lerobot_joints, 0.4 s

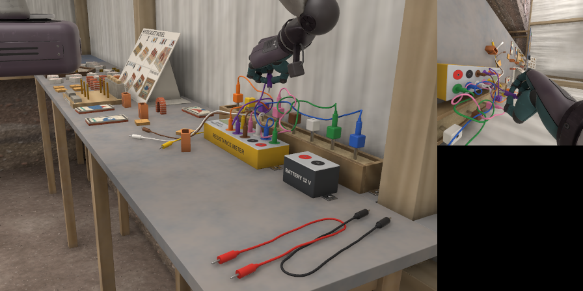R joints 2 63 -28 80 -107 -90 -28, 582 0 189, 52 49 -70, -69 72 0, 0, tips 18 36 105, 19 56 107, 7 45 63, -10 43 56, -22 41 51. Torso joints 868. Base. Camera 28 -824 352, 43 85 -31, 89 -45 1
{"j1.pos": 2.1, "j2.pos": 63.2, "j3.pos": -27.5, "j4.pos": 79.9, "j5.pos": -106.6, "j6.pos": -90.1, "j7.pos": -27.8, "grip.pos": 0, "thumb_x.pos": 17.6, "thumb_y.pos": 36.3, "thumb_z.pos": 105.0, "index_x.pos": 18.9, "index_y.pos": 56.1, "index_z.pos": 107.3, "middle_x.pos": 6.8, "middle_y.pos": 44.9, "middle_z.pos": 62.6, "ring_x.pos": -10.1, "ring_y.pos": 43.2, "ring_z.pos": 55.9, "little_x.pos": -21.8, "little_y.pos": 41.3, "little_z.pos": 50.9, "t1.pos": 868.2, "forward.pos": 0.0, "left.pos": 0.0, "turn_left.pos": 0.0}

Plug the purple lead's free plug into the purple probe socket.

{"j1.pos": -1.7, "j2.pos": 57.8, "j3.pos": -15.7, "j4.pos": 98.1, "j5.pos": -71.8, "j6.pos": -71.5, "j7.pos": -40.0, "grip.pos": 0, "thumb_x.pos": 20.0, "thumb_y.pos": 54.5, "thumb_z.pos": 94.7, "index_x.pos": 22.6, "index_y.pos": 38.1, "index_z.pos": 94.4, "middle_x.pos": 6.8, "middle_y.pos": 45.0, "middle_z.pos": 62.5, "ring_x.pos": -10.2, "ring_y.pos": 43.4, "ring_z.pos": 55.7, "little_x.pos": -21.3, "little_y.pos": 40.9, "little_z.pos": 51.2, "t1.pos": 868.1, "forward.pos": -0.1, "left.pos": 0.0, "turn_left.pos": 0.0}
